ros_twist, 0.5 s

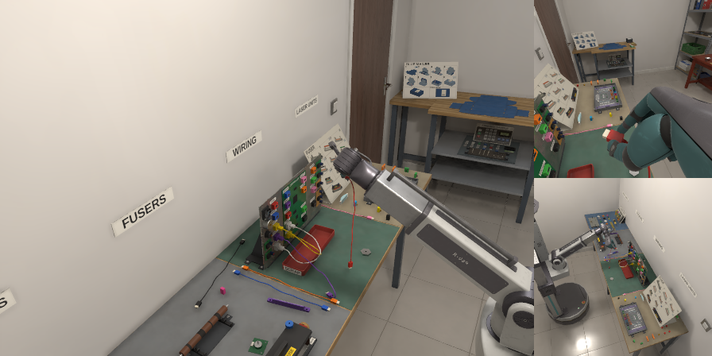R 606 -294 1255, 48 -43 -77, -67 -74 1, 0, tips 19 35 123, 16 62 122, 7 33 72, -8 29 64, -18 31 58. Base. Camera 373 1015 1964, 34 -81 -47, -93 -35 -6

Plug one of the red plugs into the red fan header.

twist: {linear: {x: 0.012, y: -0.009, z: -0.023}, angular: {x: 0.00, y: 0.00, z: 0.00}}
gripper: {position: 0.000}
thumb: {thumb_x: 0.002, thumb_y: 0.006, thumb_z: -0.003}
index: {index_x: 0.000, index_y: -0.004, index_z: 0.000}
middle: {middle_x: 0.000, middle_y: 0.000, middle_z: -0.002}
ring: {ring_x: 0.002, ring_y: -0.001, ring_z: 0.001}
little: {little_x: 0.001, little_y: 0.000, little_z: -0.002}
cmd_vel: {linear: {x: 0.000, y: 0.000}, angular: {z: 0.000}}
